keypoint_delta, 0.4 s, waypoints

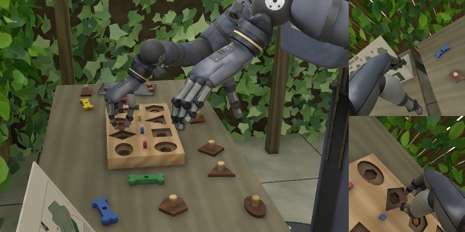R -147 530 1149, 0 100 0, -92 0 -39, 6, tips 16 31 124, 16 60 126, 7 45 63, -10 42 56, -22 42 51. L 63 323 736, 0 100 0, 95 0 32, 96, tips 15 12 123, 21 -106 124, 4 -106 125, -13 -107 122, -28 -104 102. Base. Camera 594, 0 40 92, 100 -1 0

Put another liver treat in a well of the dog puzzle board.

R503522488494499497506500502t501511497i502489497m500499501r500500500l501499501 L500500501 B500500500
